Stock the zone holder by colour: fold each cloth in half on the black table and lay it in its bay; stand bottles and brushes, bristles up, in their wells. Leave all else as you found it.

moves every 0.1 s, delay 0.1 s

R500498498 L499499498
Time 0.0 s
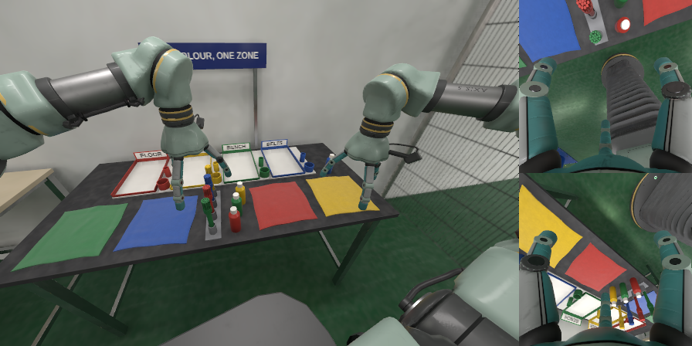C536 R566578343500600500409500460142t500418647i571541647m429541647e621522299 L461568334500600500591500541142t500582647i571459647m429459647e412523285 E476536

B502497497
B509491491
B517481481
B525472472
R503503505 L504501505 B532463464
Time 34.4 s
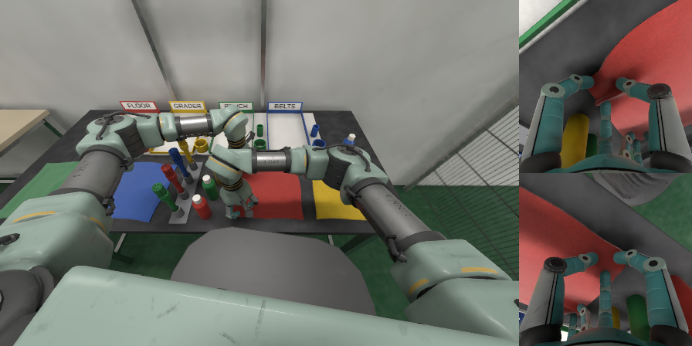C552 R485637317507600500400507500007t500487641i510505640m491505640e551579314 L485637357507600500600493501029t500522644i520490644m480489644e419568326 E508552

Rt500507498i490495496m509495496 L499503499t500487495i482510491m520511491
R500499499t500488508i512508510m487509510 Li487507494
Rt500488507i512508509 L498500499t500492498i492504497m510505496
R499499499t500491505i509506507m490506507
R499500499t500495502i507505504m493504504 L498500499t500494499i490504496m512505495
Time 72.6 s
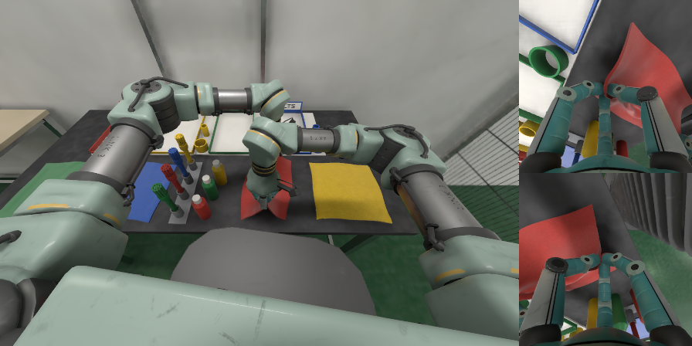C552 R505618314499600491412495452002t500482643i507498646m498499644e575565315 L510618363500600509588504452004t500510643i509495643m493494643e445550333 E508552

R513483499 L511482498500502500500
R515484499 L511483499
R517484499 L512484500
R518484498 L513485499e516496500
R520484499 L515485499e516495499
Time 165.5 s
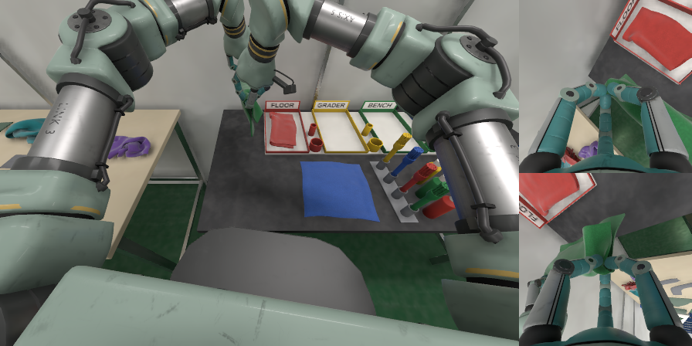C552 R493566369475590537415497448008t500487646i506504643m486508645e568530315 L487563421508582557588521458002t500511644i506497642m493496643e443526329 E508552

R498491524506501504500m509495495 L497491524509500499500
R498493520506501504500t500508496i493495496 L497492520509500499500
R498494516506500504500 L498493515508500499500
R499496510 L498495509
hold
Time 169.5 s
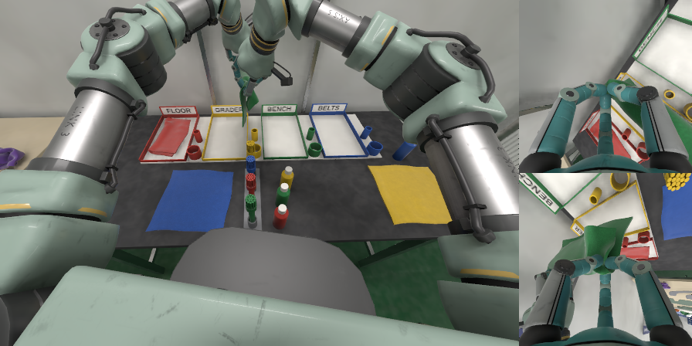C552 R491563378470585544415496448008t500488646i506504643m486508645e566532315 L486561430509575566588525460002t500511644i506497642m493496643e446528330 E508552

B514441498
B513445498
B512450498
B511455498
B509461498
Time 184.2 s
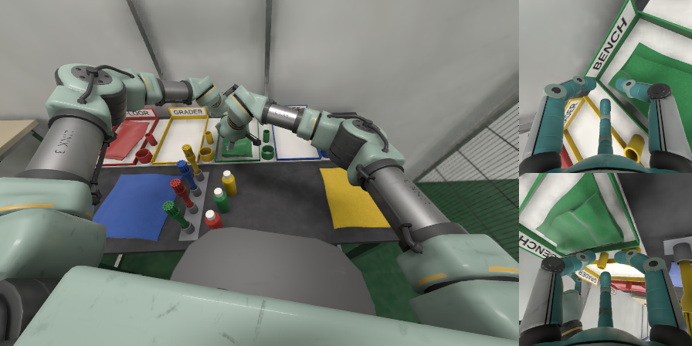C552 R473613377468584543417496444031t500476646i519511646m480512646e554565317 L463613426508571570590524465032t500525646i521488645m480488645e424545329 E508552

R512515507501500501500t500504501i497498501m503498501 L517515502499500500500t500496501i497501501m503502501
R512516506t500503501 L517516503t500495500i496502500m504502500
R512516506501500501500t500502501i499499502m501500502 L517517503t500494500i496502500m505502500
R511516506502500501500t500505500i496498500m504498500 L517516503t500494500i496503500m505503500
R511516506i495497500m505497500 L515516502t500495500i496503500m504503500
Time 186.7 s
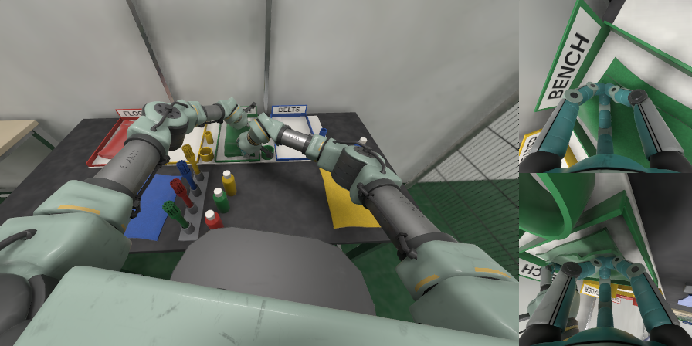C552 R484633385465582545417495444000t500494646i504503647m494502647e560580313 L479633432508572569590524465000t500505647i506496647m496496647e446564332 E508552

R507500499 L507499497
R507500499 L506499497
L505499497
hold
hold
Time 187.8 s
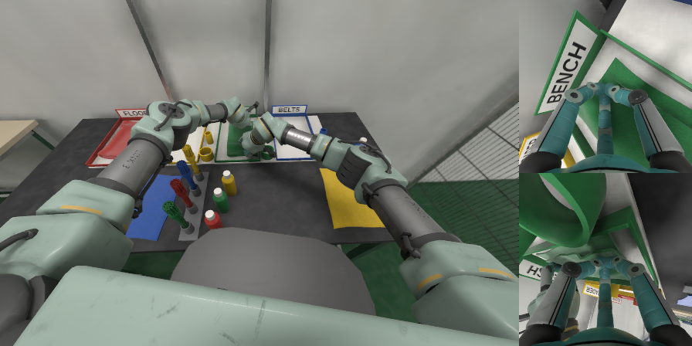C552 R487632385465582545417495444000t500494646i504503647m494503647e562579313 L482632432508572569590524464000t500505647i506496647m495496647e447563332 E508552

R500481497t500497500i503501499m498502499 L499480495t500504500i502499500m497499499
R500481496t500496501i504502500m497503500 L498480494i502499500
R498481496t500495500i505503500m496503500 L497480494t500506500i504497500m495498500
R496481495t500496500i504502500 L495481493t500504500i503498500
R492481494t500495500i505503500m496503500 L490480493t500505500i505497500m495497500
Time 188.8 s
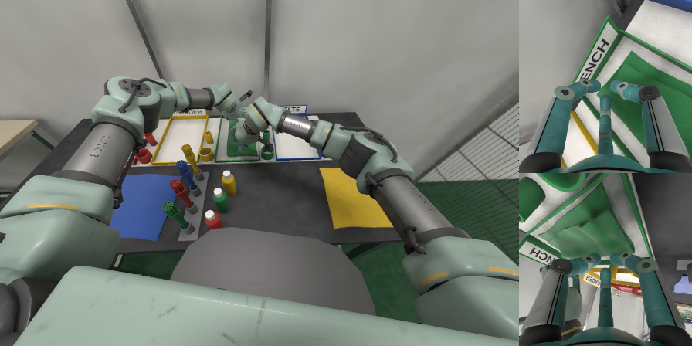C552 R481618382465582545417496444020t500482647i516509646m484509646e560571316 L473618428508572569590524465020t500518647i515491647m484491646e433550331 E508552

R486486493t500495500i504503500m496502500 L481486493t500505500i505498500m496498500
R489489494i503502500 L484488494m497498500
R493492496 L490492495
R496495497 Li501499500
hold
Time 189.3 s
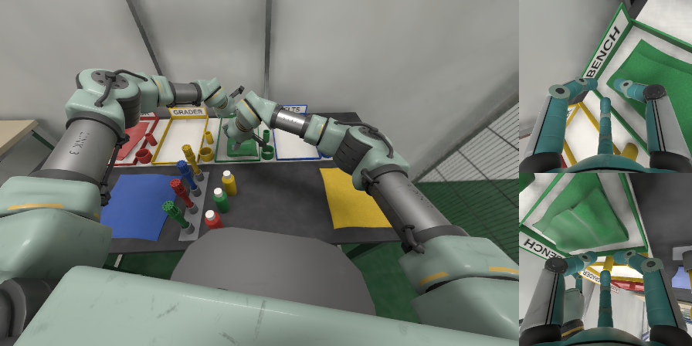C552 R476614380465582545417496444029t500477647i519511646m481511646e557568316 L467614427508572569590524465030t500523647i520489647m480489646e427546330 E508552

L500498498
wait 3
R499502500t500503500i498499500m502499500 L502502499t500497500i498501500m502501500
R496505501t500505498i495497498m505497498 L503505501t500495498i494503498m505503498
R494509502t500503500i498498500m502499500 L504510503t500497500i497501500m502501500
R493512503t500503499i497498499m503498499 L504511505t500497499i497502499m503502499
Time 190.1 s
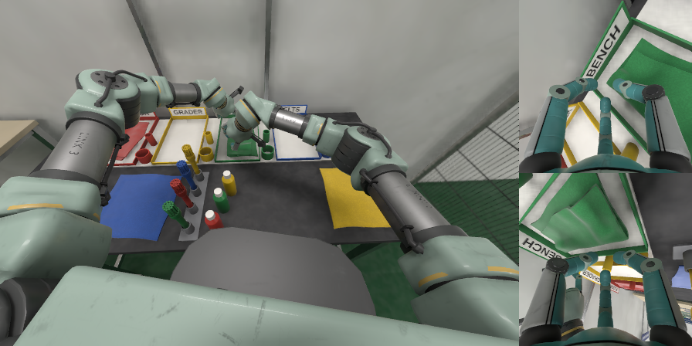C552 R475615380465582545417495444025t500480646i518510646m482510646e556568316 L467615427508572569590524465026t500520646i518490646m482490646e427547330 E508552

R492513503t500508497i490494495m510494495 L504513505501500500500t500492497i490506495m510506495
R491514503t500504501i497499501m503499501 L504514505t500496501i497502501m503502501
R492514503i499500502m501500502 L503515504
R492515503t500500502i501501503m499501503 L503515504501500500500t500500502i501500503m499499503
R494515503t500504500i497498501m502499501 L502514503t500496501i497502501m503501501
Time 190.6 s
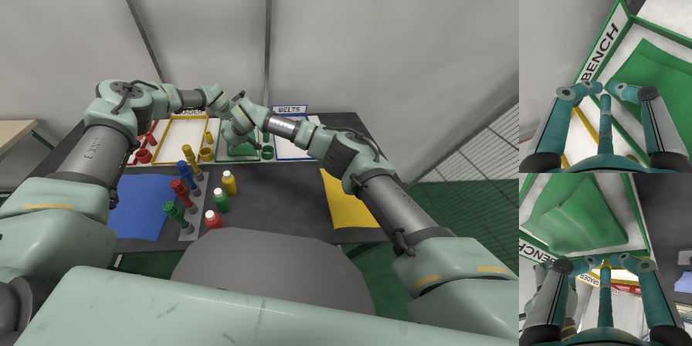C552 R471621382465582545417495444014t500485647i513508646m487508646e550572315 L469622430508571569590524465014t500515647i513493646m487493646e432554331 E508552

R495514502t500505500i496497500m504498500 L502513503t500495500i496503500m504502500
R497512501t500505500i495497500m504497500 L501512502t500495500i495503500m504503500
R498512500t500505500i495497500m504497500 L500512501t500494500i495503500m505503500
R499512500t500505500i495497500m504497500 L498512500t500495500i495503500
R499512499t500505500i495497500m505498500 L498512500t500495500i496502500m505503500
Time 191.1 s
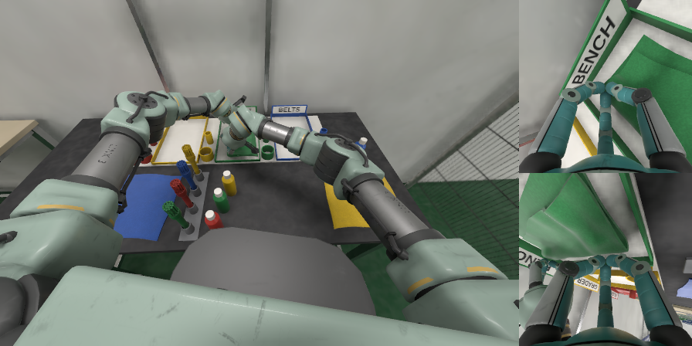C552 R469627384465582545417495444002t500492647i508504647m492505647e546576314 L469628433508571570590524465001t500508647i507496647m492495647e436559331 E508552

R499511500t500502499i497498498m503499499 L497512499t500495497i493504496m506503497
R500511499t500505497i493496496m506496496 L497511499t500491495i489507493m510506494
R500509499t500509495i489493493m511494493 L497508499t500483490i479512485m520512486
R501507499t500517491i480488486m520489487 L497506498t500476485i472517477m527516478
R499504499t500523486i472483477m527484478 L497503498m527516478
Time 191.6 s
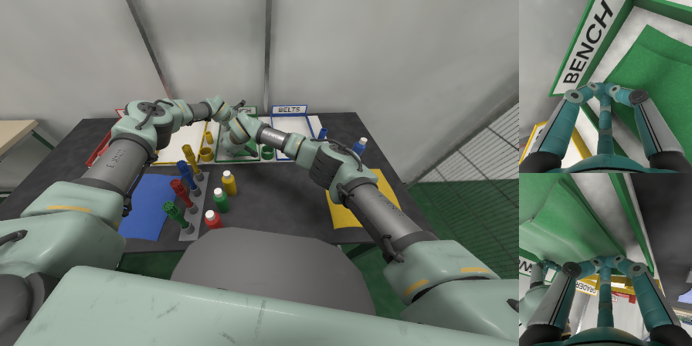C552 R469632384465582545417495444000t500494647i506504647m494504647e545578313 L467633434509571570590524465000t500506647i506496647m494496647e438564331 E508552

R498501498 L496501498
R497500498 L495501498
R496500498 L494499499
R495500498 L493499499
R495499498 L493499499
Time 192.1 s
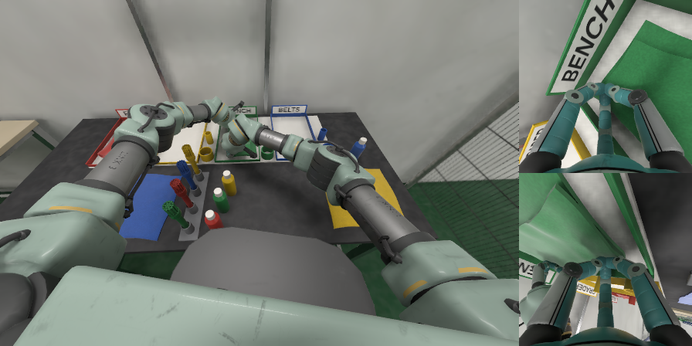C552 R468633384465582545417496444000t500495647i505504647m494503646e543579313 L465633435508571570590524465000t500505647i505496647m495496647e437565331 E508552

R495499498 L494499498
R496499498 L494499498
R496499498 L494498498
R496499498 L494498499
hold
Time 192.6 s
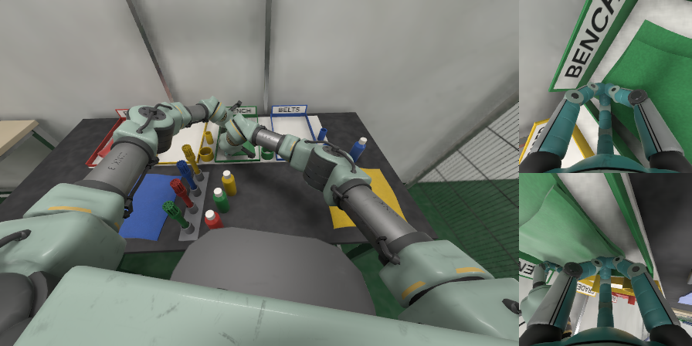C552 R466633384465582545417496444000t500495647i505504647m494503646e541578313 L463633435508571570590524465000t500505647i505496647m495496647e437566331 E508552

R498499498 L498499498
hold
hold
hold
R500496498 L501495496
R501493497i474484478m526485479 L501492496t500478486
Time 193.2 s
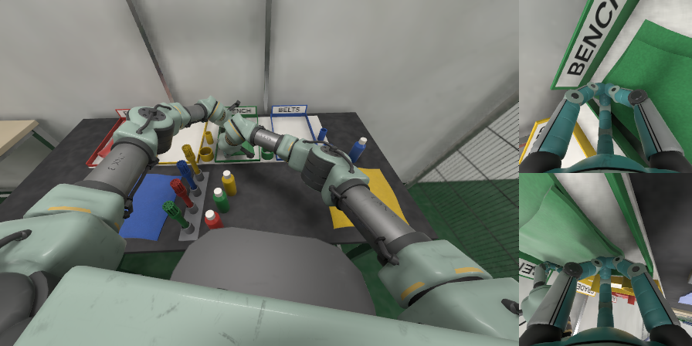C552 R465633384465582545417496444000t500495647i505504647m494503646e540578312 L462633436508571570590524465000t500505647i505496647m495496647e437566331 E508552

R501488497t500516490i480487484m520488485 L500487495t500484490i479513484m520512485
R502485497t500504496i493495494m508496494 L501484494t500495496i492505494m507505494
R502482497t500496500i503501500m498501500 L501481493t500504500i502499499m498499500
R501481496t500496500i503501500m497502500 L501480492i503499500m497499500
R503480495t500494500i505503500m495503500 L502479492t500506500i505497500m495497500
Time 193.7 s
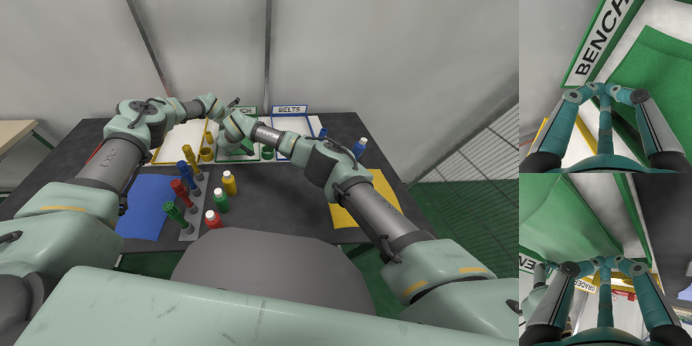C552 R465628383465582545417496444002t500491646i507504647m492504646e542576313 L462628434508571570591524465002t500509647i508496647m492496647e433561331 E508552

R504479494t500496500 L502479491t500504500i503498500m497498500
R508477492t500494500i506504500m494503500 L502477489t500507500i506497500m494497500
R510476490i504502500m496502500 L503475487t500503500i503498500m497498500
R513475489t500494500i506503500m494503500 L503474485t500507500i506496500m494496500
R515475488t500496500i504502500m497502500 L503474484t500503500i503498500m497498500
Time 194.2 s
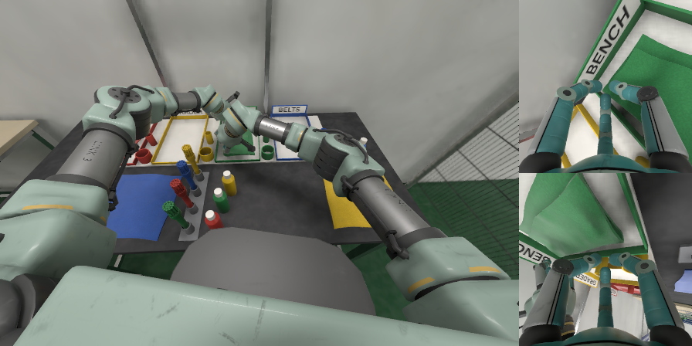C552 R467621381465582545417496444015t500484646i513508647m486508646e546572315 L462621432508571570590524465014t500515647i513493647m487493646e429554330 E508552

R515476487t500493500i506504500m494504500 L503476484t500507500i507496500m493496500e492478498
R515477488t500496500i504502500m496502500 L503477485t500503500i504498500m496498500e494479498
R513481489t500493500i506504500m494504500 L503480487t500507500i507496500m493496500e495484498
R511485491 L503484489
R508489494t500497500 L502489492
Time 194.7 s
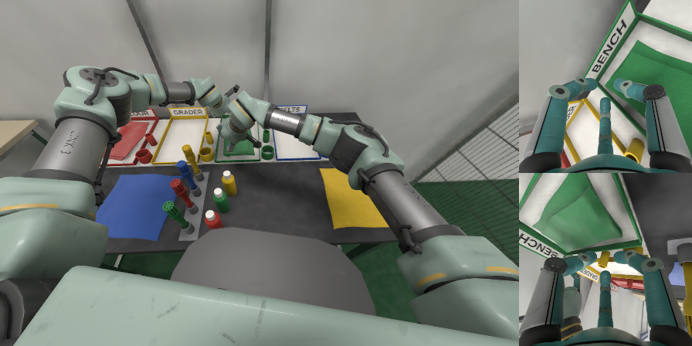C552 R473612377465582546417496444034t500474646i521513646m479512646e556567317 L463612426508571570591524465034t500525647i521487647m479487646e423544329 E508552

R504494496
Ri501500500
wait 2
R501498498
hold
B500494501
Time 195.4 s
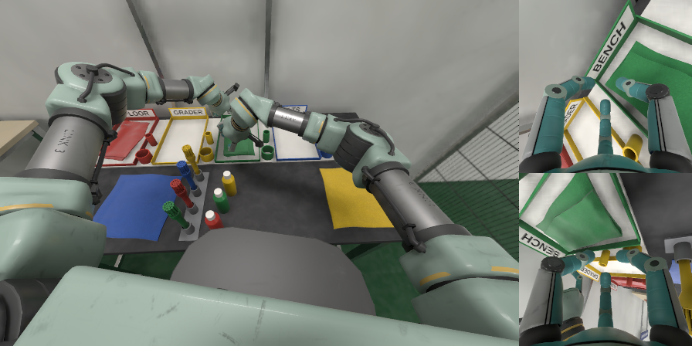C552 R474611376465582545417495444037t500474646i523513647m477513646e557566317 L463611426508571570591524465037t500526647i523486647m477486646e422543328 E508552

B500483501
B500470503
L507497497501500501500 B500459503
B501449504
B501441505
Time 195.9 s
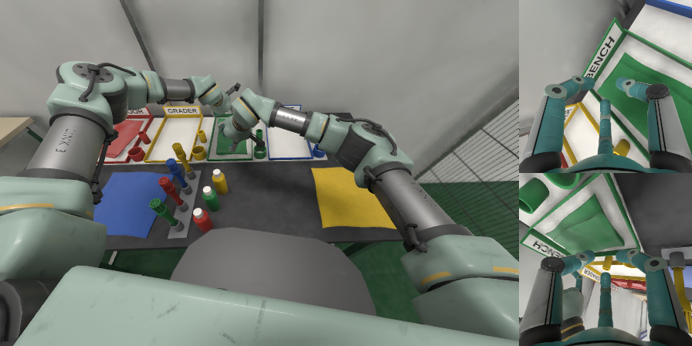C552 R475611376465582545417496444037t500474646i523513647m477513646e559566317 L465611425508571570590524465037t500526647i523486647m477486646e424543329 E508552

L499499498 B501436506
B500433506
B500432506
B500433506
B501436505
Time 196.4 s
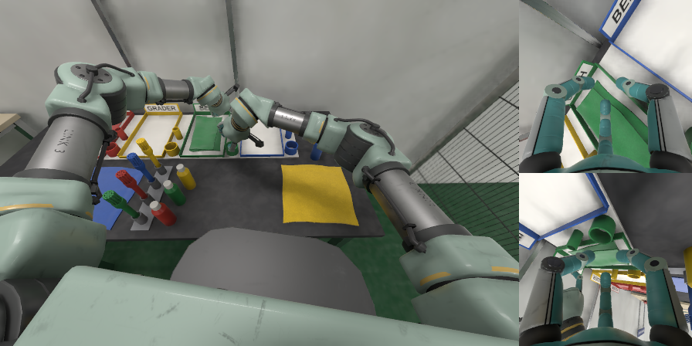C552 R474611376465582545417495444037t500474646i523513647m477513646e557566317 L463611426508571570590524465037t500526647i523486647m477486646e422543328 E508552

B501442504
B501451504
B500461504
B500472503
B500485501
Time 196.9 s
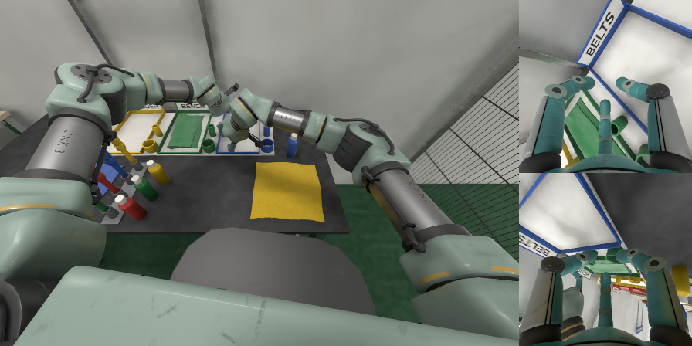C552 R473611376465582545417495444037t500474646i523513647m477513646e555566317 L463611425508571570590525465037t500526647i523486647m477486646e420543328 E508552

hold
hold
hold
hold
hold
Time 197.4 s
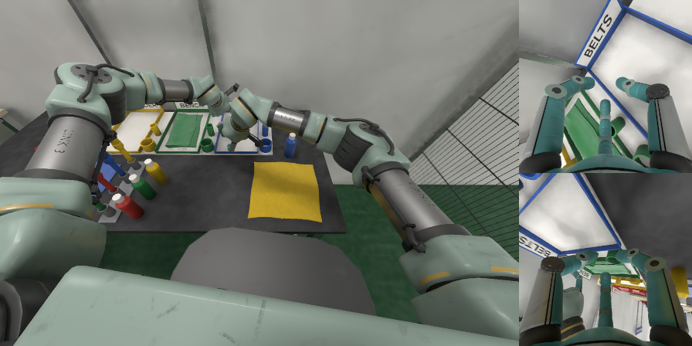C552 R474611376465582545417496444037t500474646i523513647m477513646e558566316 L463611425508571570591524465037t500526647i523486647m477486646e423543328 E508552

hold
hold
hold
hold
R507497493499495498500t500499500i501501500m499500500 L501496491498495499500t500501500i501500500m499500500
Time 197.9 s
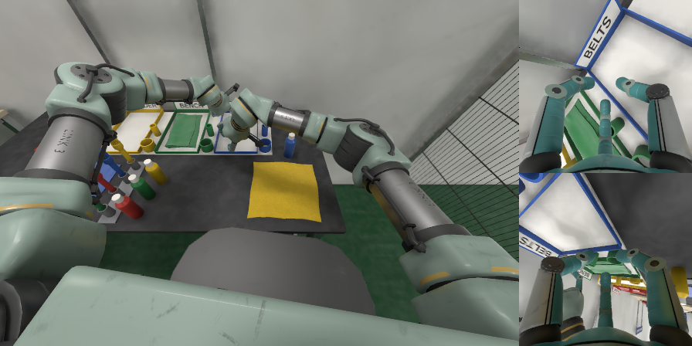C552 R474611376465582545417496444037t500474646i523513647m477513646e557566317 L463611426508571570590524465037t500526647i523486647m477486646e422543328 E508552

R514494486499491495500t500498500i502501500m498501500 L503493484496491498500t500503500i502499500m498499500
R522492480498487493500 L504490477495487497500
R524491475498486492500t500497500i502501500m497502500 L504489473494486496500t500503500i502499500m498499500
R527492473497485492500 L503489470494485496500
R529492471497485492500t500497500i502501500m498501500 L503489468494485496500t500502500i502499500m498499500
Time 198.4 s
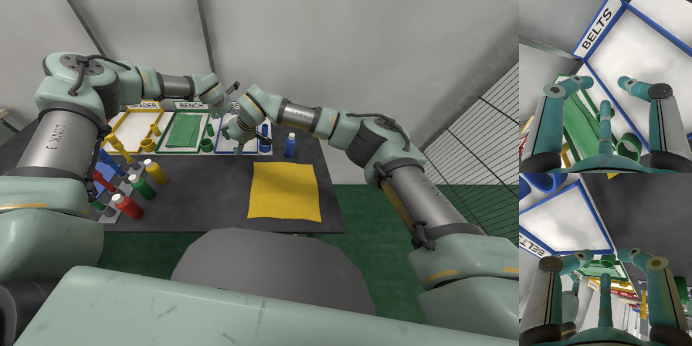C552 R481609369466586538427501432043t500470646i525515647m474515646e565562317 L464608418501575566596518478043t500530647i525485647m475485647e421538327 E508552

R531492471497485492500i502501500 L504489465494485496500
R533493470497485492500t500498500i502501500m498501500 L505489464493485496500t500502500i502499500m498499500
R535493470497485492500i502501500 L506489462493485496500i502499500m498499500
R535493469497485492500t500498500i502501500m497501500 L505491462493485496500t500502500i503498500m497499500
R536493470498485492500i502501500 L506491461494485496500t500502500i502499500m498499500
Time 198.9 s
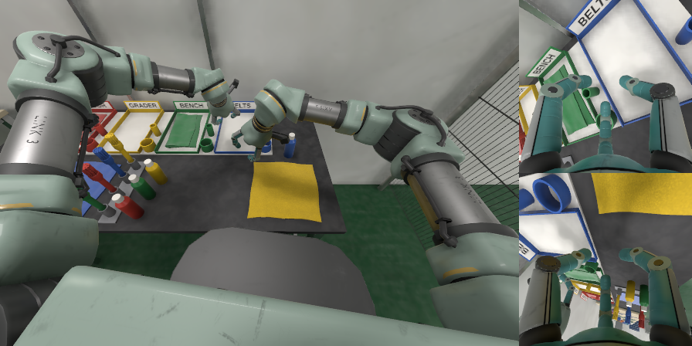C552 R494607357469591528443505418049t500468646i528516647m472516646e578556315 L465605404492581559599511497049t500532647i528484647m472484647e420530326 E508552

R536494472498485492500t500498500i502501500m498501500 L505492461494485496500t500503500i502499500m498499500
R536495474497485492500t500498500i502501500 L506492461494485496500t500502500
R536495477497485492500t500497500i502501500m498502500 L506494462493485497500t500502500i502499500m498499500
R534496480497486492500t500498500 L507495464493485497500
R534497483497486491500t500498500i502501500m498501500 L507496465493485496500t500502500i502499500m498498500
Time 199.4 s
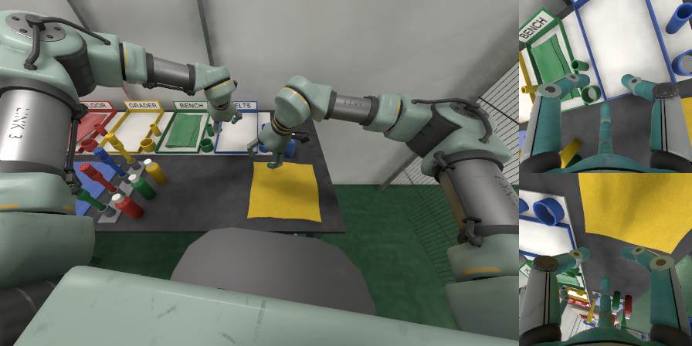C552 R508605347474595519462508408055t500464647i531518647m469518646e589550312 L467603389485586549598507517055t500535647i531482647m469483647e420525324 E508552

R533499486497485491500 L508497466493485496500
R533500488497485492500t500498500i502501500m498501500 L509499466493485496500t500502500i502499500m498499500
R533501489497485492500 L511502466493486496500
R535503490498485492500t500498500i502501500m498501500 L513505465494486496500t500502500i502499500m498499500
R536505491498485492500 L515507464494485496500
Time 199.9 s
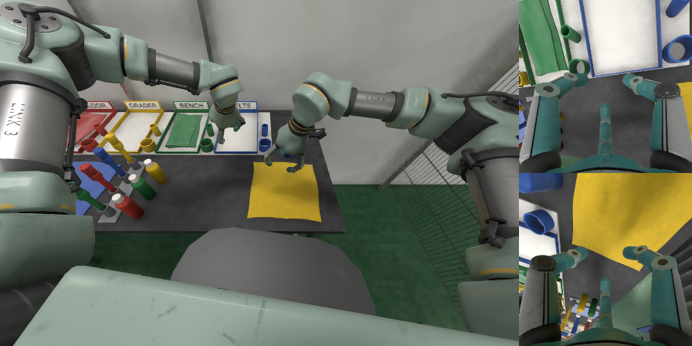C552 R521605343482598511482508402060t500462647i533519647m467519646e597546308 L471603375482591538593503536060t500538647i533481647m467481647e422523324 E508552

R537507491498485492500t500498500i502501500m498501500 L517509463494485496500t500502500i502499500m498499500
R537509491497486492500m499501500 L518510464493485496500
R537509492497485491500t500498500i502501500m498501500 L519511464493485496500t500502500i502499500m498499500
R536510493497485491500 L520512465493485496500
R535511493498485491500t500498500i502501500m498501500 L521513465493485496500t500502500i502499500m498499500
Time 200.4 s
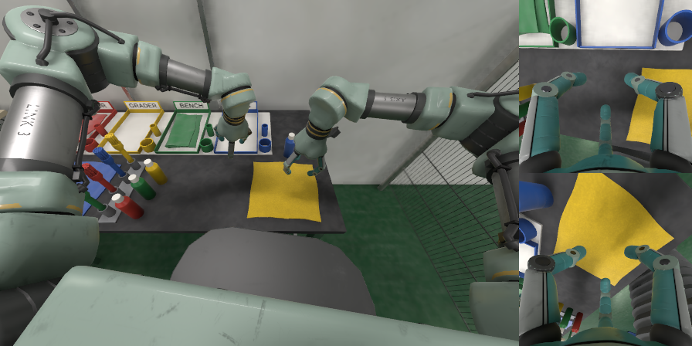C552 R536609340491600505504505400065t500459647i535520647m465520646e604543304 L478608361480595526584502555065t500541647i535480647m465480647e427526327 E508552

R535511493498486492500 L521514466494485496500
R533511493498485492500t500498500i502501500m498501500 L521513468494485496500t500502500i502499500m498499500
R531511494497485492500 L519513469494485496500
R528511495497485492500t500498500i502501500m498501500 L519512472493486496500t500502500i502499500m498499500
R526510496498486491500 L517512475493486496500
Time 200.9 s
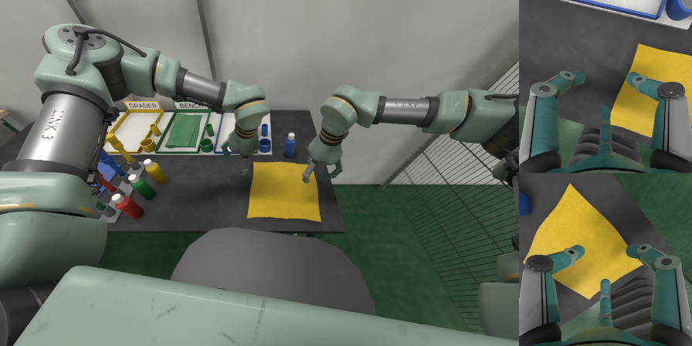C552 R550614337502600501525500403070t500457646i537521647m463521646e608541301 L486614348482597514571504571070t500543647i537479647m463479647e432531329 E508552

R523509497498486491500t500498500i502501500m498501500 L515511478493485496500t500502500i502499500m498499500
R519508497498485491500 L513510481494485496500
R515506497498486492500i501501500 L510508485494486496500
R509504498498490495500 L506505490496490497500
R505501499499494497500 L503502494
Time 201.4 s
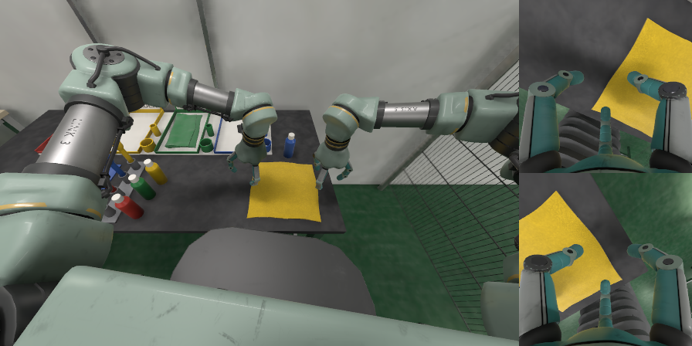C552 R558618337513599499543494410073t500455646i539522647m461522646e608539301 L492618341485599502556507583073t500544647i539478647m461478647e434538331 E508552

hold
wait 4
L499499500
R498498499 L498500500
hold
hold
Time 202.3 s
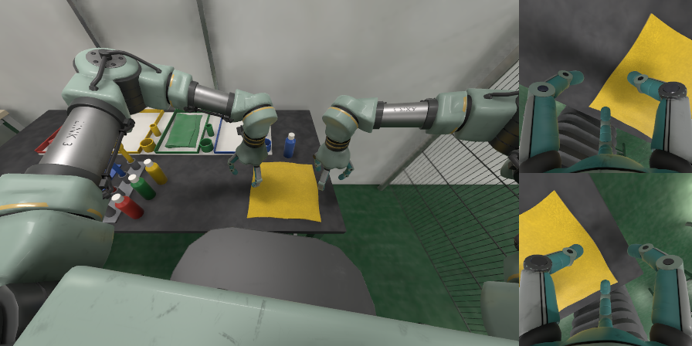C552 R558618337514599499545493411073t500455646i539522647m461522646e607539301 L492618340486599501554507584073t500544647i539478647m461478647e433538331 E508552

hold
hold
R499506499 L499505499
R499513499 L499512499
R499520499 L498520499
R498523500 L497524499
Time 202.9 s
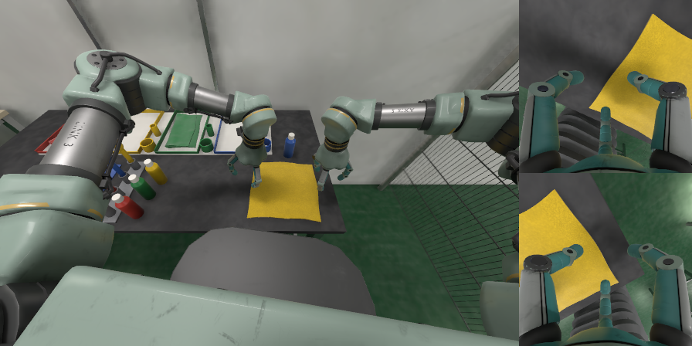C552 R558621337514599499545493411073t500455646i539522647m461522646e607541302 L491621340486599501555507584073t500544647i539478647m461478647e434541331 E508552

R498525500 L497525499
R498525500 L497524498
R499522499 L498522498
R499519499 L498519498
R500515499 L499515499
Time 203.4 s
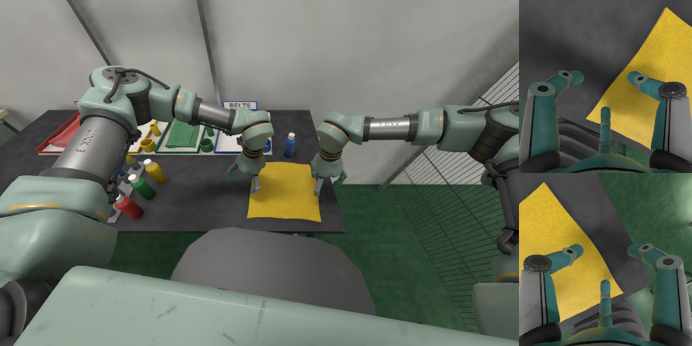C552 R558631337514599499545493411073t500455646i539522647m461522646e606547303 L491631340486599501554507584073t500544647i539478647m461478647e434547332 E508552

R500512499 L499512499
R500509499 L499510499
R499508499 L500508499
R499507499 L500507499
R499506499 L500506499
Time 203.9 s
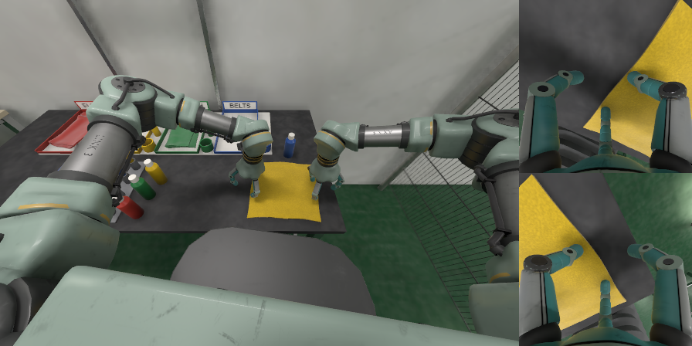C552 R558636337514599499545493411073t500455646i539522647m461522646e605550304 L490636340486599501554507584073t500544647i539478647m461478647e434550332 E508552

R500505499 L499505499
R500505499t500502500i498499500m502498501 L499505499i499500500
R499505499t500507499i491495498m508494499 L500505499t500493499i492504498m508505499
Rt500514497i482489495m518489496 L501505499t500487498i483509496m516510497
R498505499t500523494i474485490m527483491 Lt500479495i475514492m526516493
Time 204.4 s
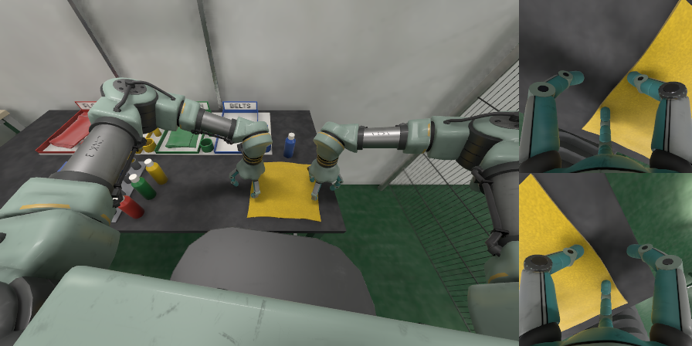C552 R557636338513599499545494411067t500458646i534520646m463523646e605551305 L491636341487599501554506584069t500543646i535480646m462477646e434551333 E508552

Rt500523494i476486491m528482490 L501504498t500476493i476514490m528518489
R499503498t500518496i485491495m519488494 L500504497t500479494i483510493m522513492
Rt500510498i495497500m507496499 L500502496t500487497i493504498m509505497
R499500496t500501501i504503504m497502504 Lt500499501i503498503m498498503
R498500496t500492504i513508507m488507507 L502498498500500500500t500509505i513493507m488493507
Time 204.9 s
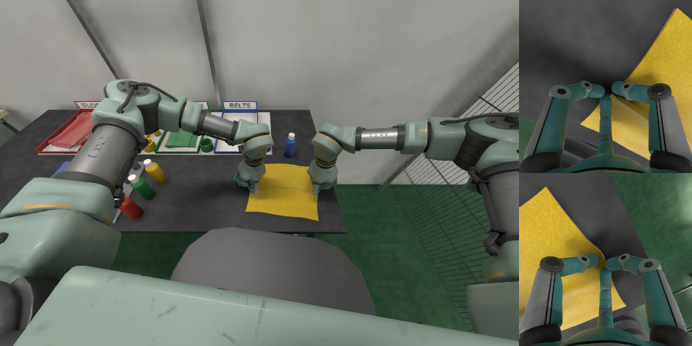C552 R557637337514599500545494411010t500482641i509505638m491505638e605552304 L491638340486599501554507584009t500517640i509495637m491495637e435552332 E508552

Rt500488505i517510508m483510508 Lt500514506i518490509m482490509
R497501498t500493504i512507506m487507506 L502499500t500508504i512493506m487493506
Rt500461505i495497500m501499501 L502500500t500540504i497502500m501501501
R496502499t500476504i476486491m517490495 L502502500t500529504i482511492m513508495
R496503500t500495500i462478485m532481489 L503503500t500505500i465520485m530518488
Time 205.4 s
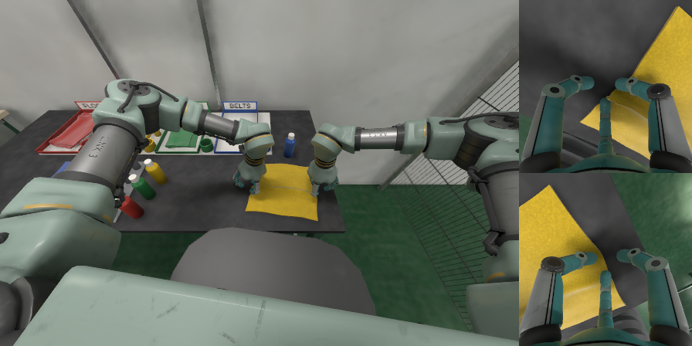C552 R556637338514599499544493411030t500472645i520512646m484509643e604551305 L492637340486599501554507584036t500533646i521488645m483490644e436551333 E508552

Rt500503498i469482487m529483489 Lt500487495i465520484m534520485
R496504502t500508497i475487487m525487487 L503505501t500484494
Ri475492487m525492486 Lt500487495i475509486m526509485
R497503498t500500501i478495490m521494490 L502502498t500494499i471507485m525507486
R496503499t500498502i480496491m518496492 L502500499i472506486m524506487
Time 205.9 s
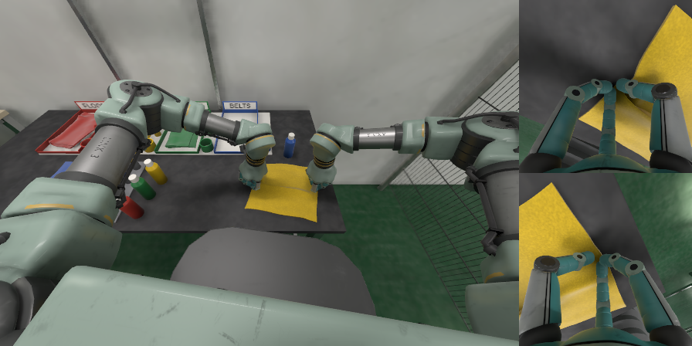C552 R555637338514599500544493411010t500474642i506495645m496496645e603552305 L493638340486599501554507584012t500525641i507507644m497507643e437552333 E508552

Rt500496502i482498492m515498493 L503501499i472505486m523505487
R496505500t500498501i481498491m516498492 L503502500t500498500i472504484
R496505500t500502500i478496488m518496489 L503503500i474503486m520503488
R496505500t500504499i475494485m521494487 L503503500t500498500i473503484m521503487
R496505500t500510496i468490477m527490479 L504504500t500493497i467507477m526507480
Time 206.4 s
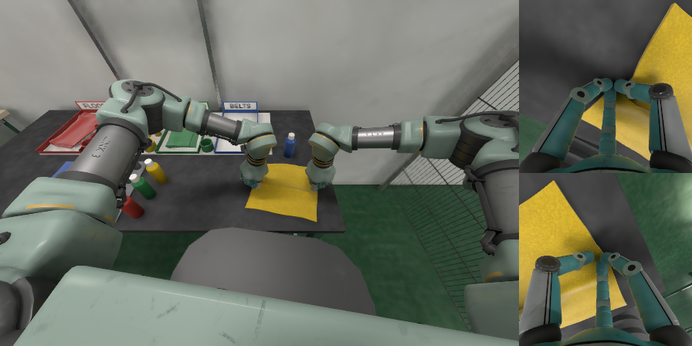C552 R555637338514599500544493410011t500474644i507496647m497495646e603552306 L493637341486599501554507584012t500523642i508508647m498507645e437552333 E508552

R495506500t500511496i467490476m528490478 Lt500492497i466507476m527507479
L504504499
R494506501m528491478 Li466507476
L504504499
R494506501t500493506i494506499m502506501
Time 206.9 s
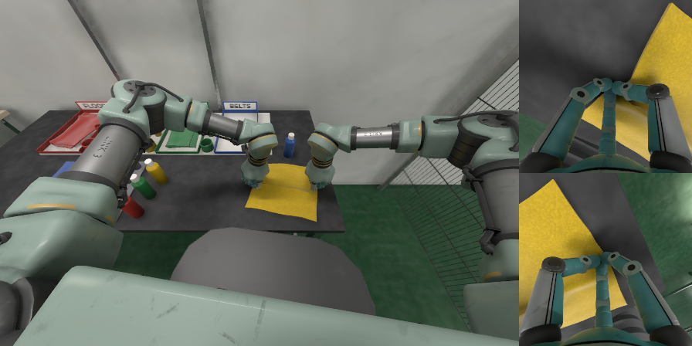C552 R554637338515599499544493410006t500482641i508495647m498494645e602552307 L494637341485599501554507584009t500518641i508508647m499508645e438552334 E508552

hold
R495506500t500496505i493505499
Rt500501502i493503498
Rt500502501
Rt500504501
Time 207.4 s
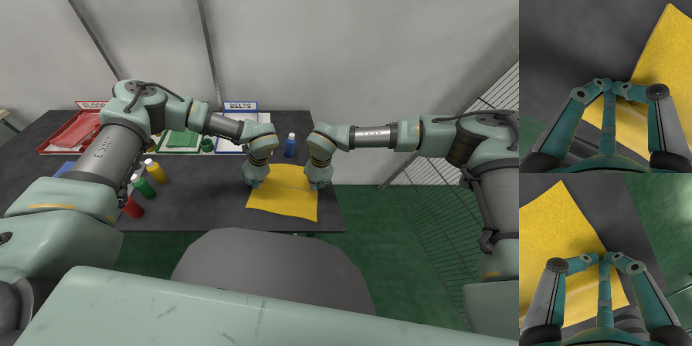C552 R553636339515599501544494411004t500482647i510501649m499500647e602552307 L495637341485599501554507584009t500518641i508508647m499508645e439552333 E508552

Rt500504501i493501498
Rt500505501
Rt500506497i486496493m509495495
Rt500514493i475489485m519489487
Rt500521488i466484475m527485477
Ri465486474m525487477
R499505498i465487475 L503503500
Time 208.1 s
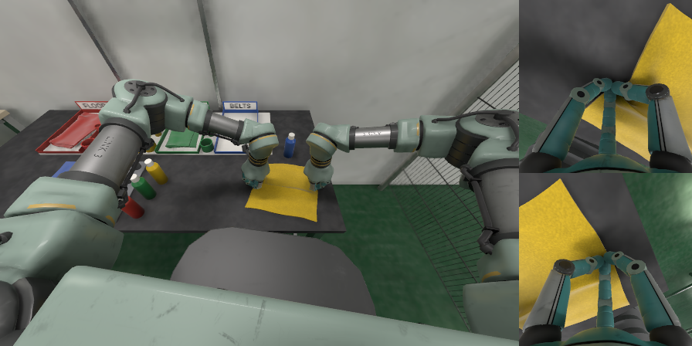C552 R554637338515599500544493411000t500489644i511499648m501499646e602552307 L494637341485599501554507584009t500518641i508508647m499508645e439552333 E508552

R499501498 L503499499
R499497498t500514492i466488476m523487479 L503495499e502495501
R499492499t500511495i475493484m514492487 L502490499
R499487499t500504500i490501494m499501497 L501485499
R499484498t500500502i499506498m490506500 L500483498t500500501i471504481m524504483
R499483497t500495502i503509499m487506501 L499483498t500501501i475505484m520504486
